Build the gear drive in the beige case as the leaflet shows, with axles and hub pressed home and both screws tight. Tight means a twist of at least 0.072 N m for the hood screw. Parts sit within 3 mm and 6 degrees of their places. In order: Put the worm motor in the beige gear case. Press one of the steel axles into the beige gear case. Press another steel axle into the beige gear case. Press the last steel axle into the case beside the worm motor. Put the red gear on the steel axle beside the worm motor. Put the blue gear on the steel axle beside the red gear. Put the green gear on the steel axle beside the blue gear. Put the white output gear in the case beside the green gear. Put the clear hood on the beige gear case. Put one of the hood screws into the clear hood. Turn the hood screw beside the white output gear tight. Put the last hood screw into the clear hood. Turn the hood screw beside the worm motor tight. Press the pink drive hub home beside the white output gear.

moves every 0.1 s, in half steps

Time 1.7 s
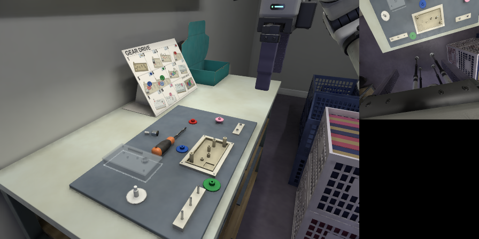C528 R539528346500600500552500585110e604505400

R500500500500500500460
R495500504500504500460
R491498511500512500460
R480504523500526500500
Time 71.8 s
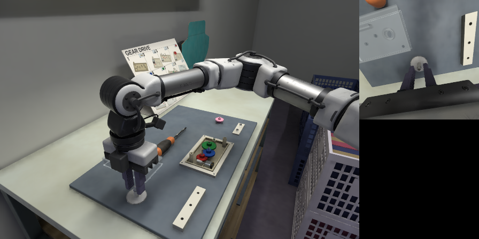C528 R472594344499600500587501451022e546539397

R500520500
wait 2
R500500500
hold
R500500500500500500478
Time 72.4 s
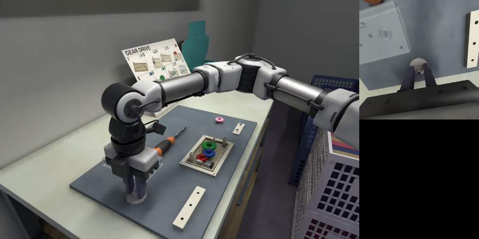C528 R472597344499600500587501451022e546540397

hold
hold
hold
hold
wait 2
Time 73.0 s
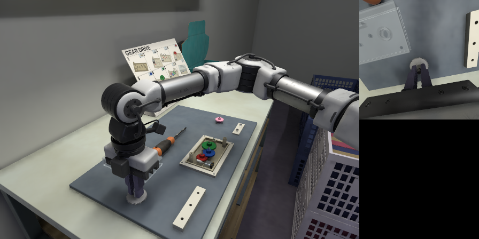C528 R472597344499600500587501451010e546540397

R500490500
R502480501
R506468506
R514460514
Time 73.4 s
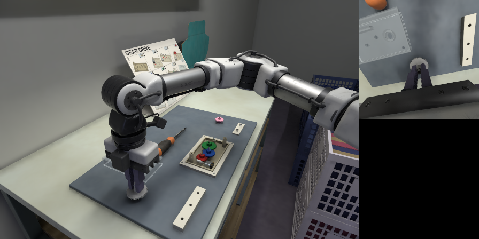C528 R473592345499600500587501451010e546538397

R527458528
R540460541
R556462556
R569466567e583498541
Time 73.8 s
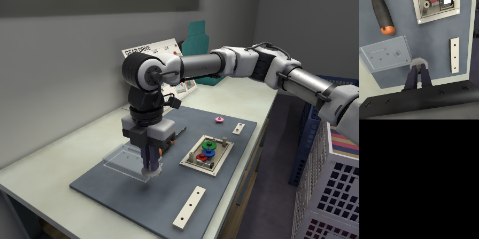C528 R483583355499600500587501451010e557534402

R576470574e596498540
R578476578e604496535
R581480580500500500500e604502528
R581484580
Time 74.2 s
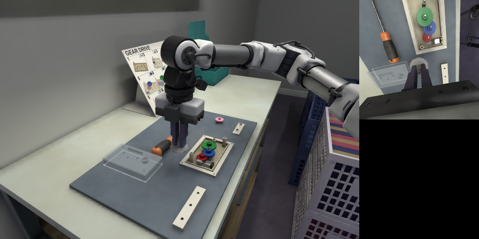C528 R498579369499600500587501451010e578534410

R581490580
R578494578e607490506
R574502573e603476496
R567508566
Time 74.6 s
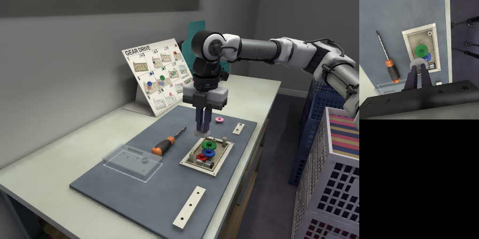C528 R517578387499600500587501451010e601533411

R556514554
R542520542
R528530526
R516534515
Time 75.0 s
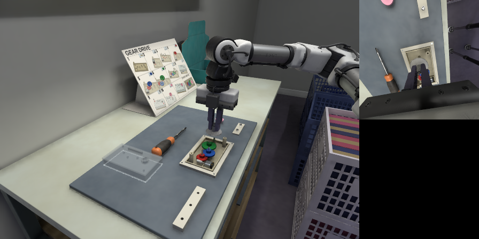C528 R525583395499600500587501451010e614536410

R507526507
R502514504
hold
R500502500
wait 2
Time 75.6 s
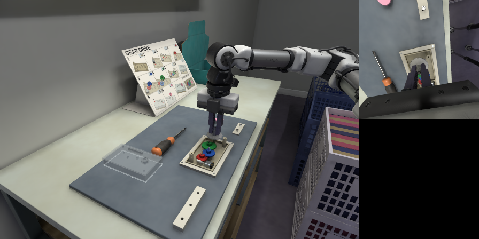C528 R526586395499600500587501451010e615538410

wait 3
R500502500
R500506500500502500500
R501510498
R501510498
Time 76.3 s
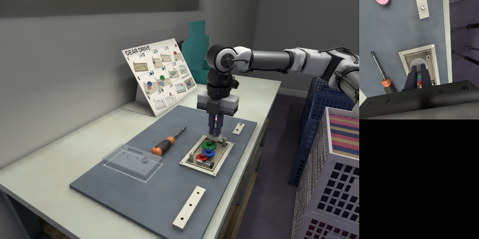C528 R526587395499600500587500451010e615538410

R500510500
R500510500
R498510499
R498510499
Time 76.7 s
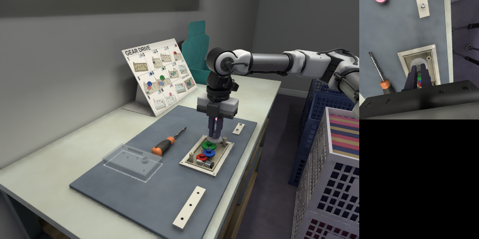C528 R526589395499600500587501451010e615539410

R500508500
hold
R500502500
hold
hold
R500502500500500500510
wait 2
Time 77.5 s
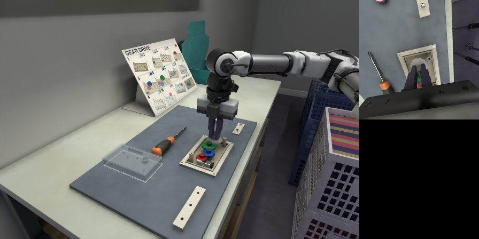C528 R526590395499600500587501451010e615540410

hold
hold
hold
R500494500
R500484500
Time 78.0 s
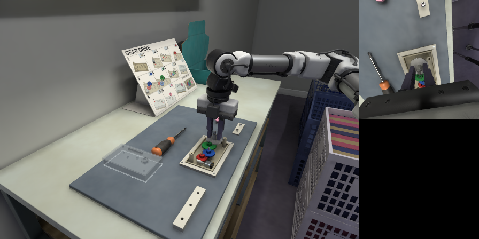C528 R526590395499600500587501451020e615540410

R500474500
R500468500
R496470499501504498500
R488476497501510498500
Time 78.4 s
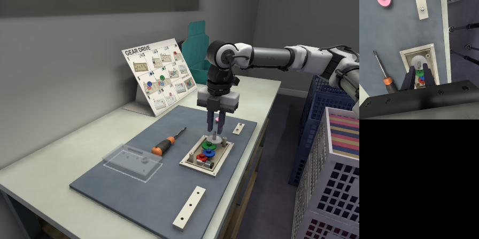C528 R525584395500600500586500450020e614536410

R471482493500522500500
R454486486500534500500
R434490480500548500500
R416492475500562500500
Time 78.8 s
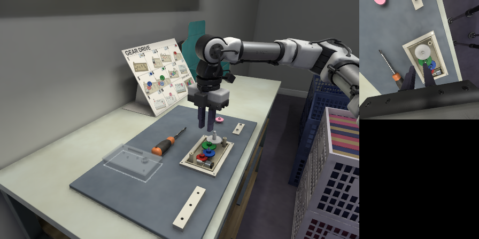C528 R518581393500600500575500434020e604532411

R403494472500572500500
R396496469500578500500
R392498467501580498500
R389502468501582498500
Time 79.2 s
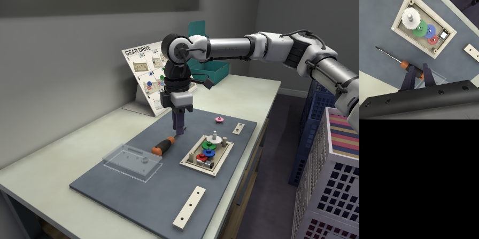C528 R497580387500600500531500405020e581526409

R396506469500580500500
R403508472500574500500
R417510477502562501500
R434514480502550501500
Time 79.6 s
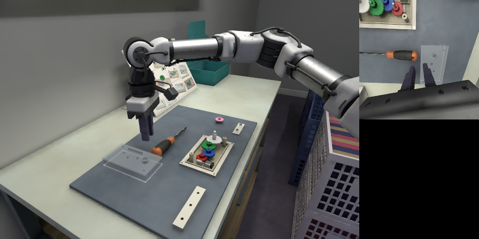C528 R473581381501600500471500404020e561524402

R452516485502536501500
R469518492500522500500
R483516496500512500500
R494512498
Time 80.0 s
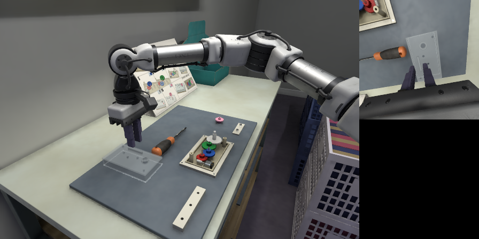C528 R466584379501600500453500412020e553526399

R498506499
R500504500
hold
hold
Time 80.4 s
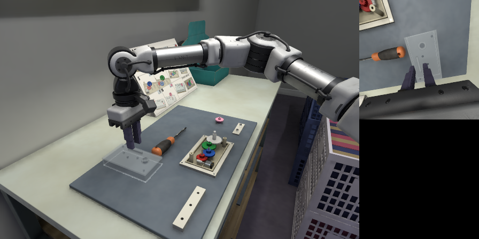C528 R466585379501600500453500412020e553526399

hold
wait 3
R499510502501500503500
R499518502
R501524503501500503500
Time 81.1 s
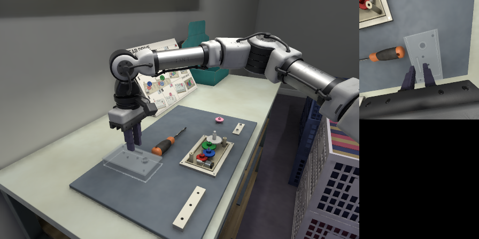C528 R466587379500600500453500412020e554527399

R500526500
R500522500
R500514500
R500506500
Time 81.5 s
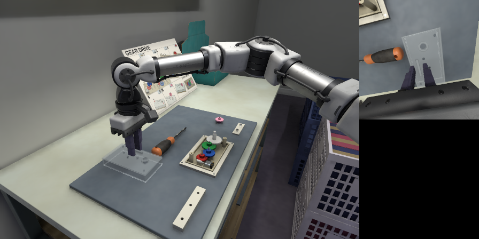C528 R466592379499600500453500412020e554529400

hold
hold
R500500500500500500480
hold
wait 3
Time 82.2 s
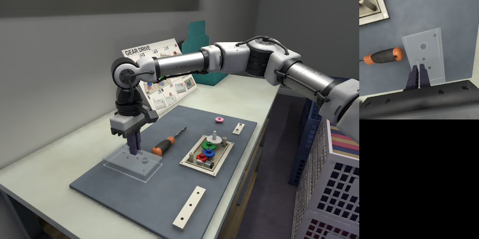C528 R466592379499600500453500412005e554529400

hold
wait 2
R500492500
R500480500
R500466500
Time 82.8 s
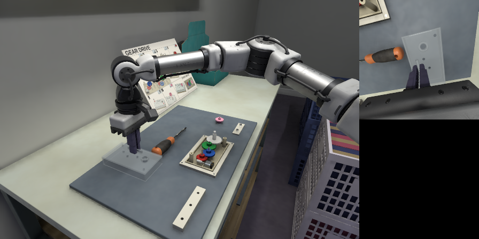C528 R466590379499600500453500412005e554528400

R500458500
R503458502500496500500
R511464502500490500500
R524468504500480500500
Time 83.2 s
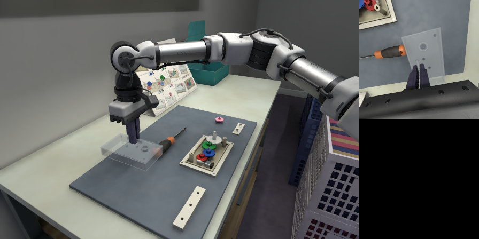C528 R466582379499600501455500411005e555524399

R538470508500466500500
R553472511500452500500
R571474513500438500500
R582476514500428500500
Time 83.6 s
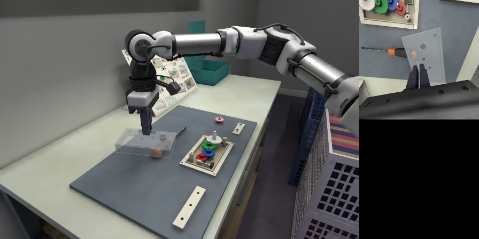C528 R475576381499600501482500402005e566522403

R587478514498422499500
R588482515498418499500e581520527
R590488516498418499500
R587492517500422500500
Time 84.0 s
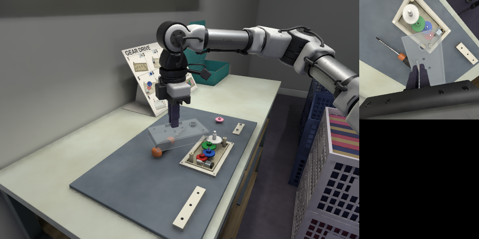C528 R496572384499600500546500411005e584525409

R582496514500428500500
R569502512498438499500
R556508510498450499500
R539514506498462499500
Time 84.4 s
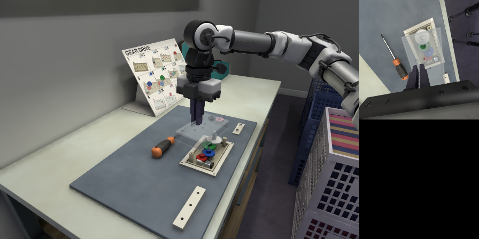C528 R511572386499600499581500441005e598530411

R525518502500476500500
R513526502501488498500
R506534502
R500530500
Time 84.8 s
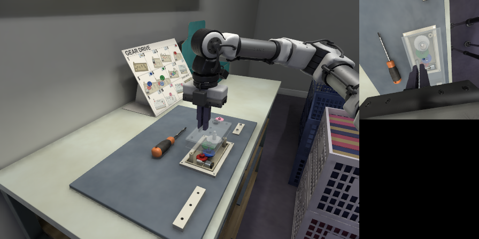C528 R515578387500600499587500451005e601534411

R500520500
R500508500
R500504500
hold
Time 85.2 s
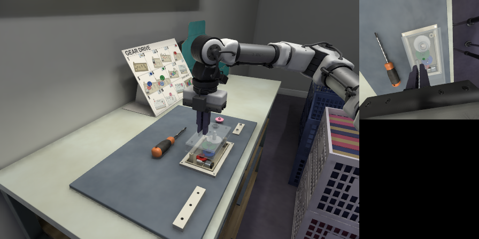C528 R515581387500600499587500451005e602535412

hold
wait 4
R500502500
R500506500502498501500
R500508500503498499500
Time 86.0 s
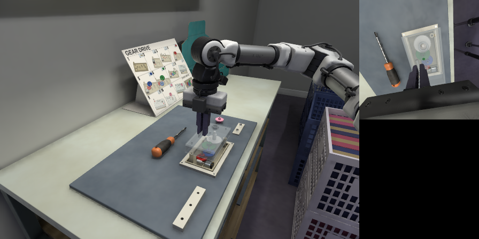C528 R515582387499600500588501452005e602536412

R500510500
R500510500
R500510500
R500508500
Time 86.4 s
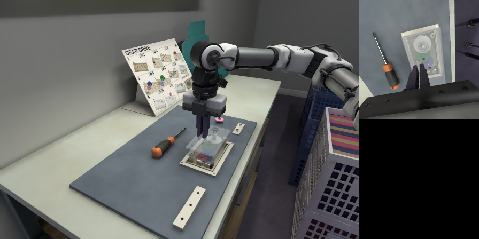C528 R515584387500600501588500452005e601536412

R500508500
R500510500
R500510500
R500510500
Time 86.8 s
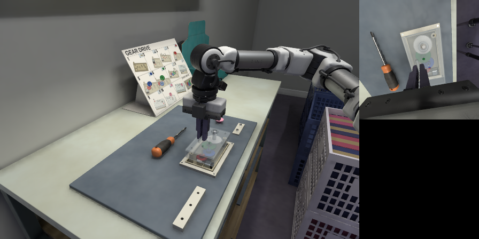C528 R515586387500600501587500452005e602537412

R500510500
R500510500
R500508500
R500508500
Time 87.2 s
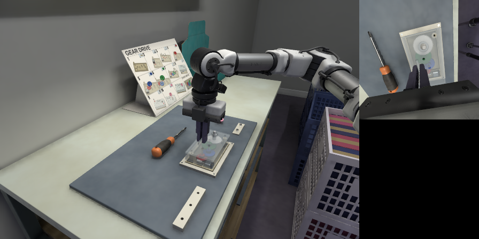C528 R515588387500600501588500452005e602538412

R500510500
R501508498
hold
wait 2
R500500500500500500515
